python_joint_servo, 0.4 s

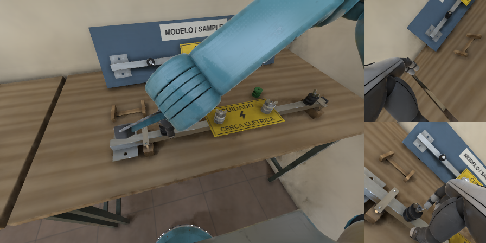R joints 132 18 -108 133 72 -81 119, 411 -41 104, 0 0 -100, 100 -4 0, 27, tips 15 20 124, 15 79 123, 7 44 72. L joints 124 86 -82 126 93 -81 27, 432 341 211, -1 0 -100, -97 26 1, 96, tips 15 33 110, 21 -126 110, 4 -126 112. Torso joints 226. Base. Head -14 51. Camera 177 -18 413, 61 -15 -78, -24 -97 0
right.servo_j([2.299, 0.313, -1.879, 2.313, 1.260, -1.421, 2.075])
right.gripper.move(0.027)
right.move_thumb(0.015, 0.020, 0.124)
right.move_index(0.015, 0.079, 0.123)
right.move_middle(0.007, 0.044, 0.072)
left.servo_j([2.172, 1.493, -1.433, 2.191, 1.629, -1.411, 0.472])
left.gripper.move(0.096)
left.move_thumb(0.015, 0.033, 0.110)
left.move_index(0.021, -0.126, 0.110)
left.move_middle(0.004, -0.126, 0.112)
torso.move(0.226)
base.move(0.000, 0.000, 0.000)
head.move(-0.247, 0.895)

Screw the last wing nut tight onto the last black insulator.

right.servo_j([2.315, 0.379, -1.871, 2.421, 1.194, -1.311, 1.927])
right.gripper.move(0.026)
right.move_thumb(0.015, 0.019, 0.124)
right.move_index(0.016, 0.073, 0.125)
right.move_middle(0.007, 0.044, 0.074)
left.servo_j([2.174, 1.493, -1.431, 2.190, 1.632, -1.415, 0.471])
left.move_middle(0.004, -0.127, 0.112)
torso.move(0.225)
head.move(-0.245, 0.895)
